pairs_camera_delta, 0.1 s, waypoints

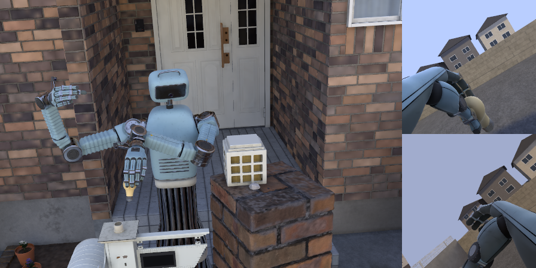R -491 -172 1680, 100 -5 5, 6 2 -100, 108, tips 16 23 126, 25 155 127, 7 155 127, -11 156 122, -28 156 103. L -271 186 1594, -3 100 -3, -11 3 99, 46, tips 16 -59 128, 25 -122 127, 6 -122 128, -11 -116 122, -27 -118 106. Camera 2122, -6 -94 -34

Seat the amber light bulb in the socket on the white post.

R: position x=+1 y=+0 z=+0 rotation rx=+0.0 ry=+0.0 rz=+0.1 | L: position x=-37 y=+30 z=+11 rotation rx=+10.0 ry=-7.9 rz=-4.6 grip=-14 thumb thumb_x=+1 thumb_y=-10 thumb_z=-1 index index_x=-1 index_y=+11 index_z=-1 middle middle_x=+0 middle_y=+6 middle_z=-1 ring ring_x=+0 ring_y=-1 ring_z=+0 little little_x=+0 little_y=+0 little_z=+0
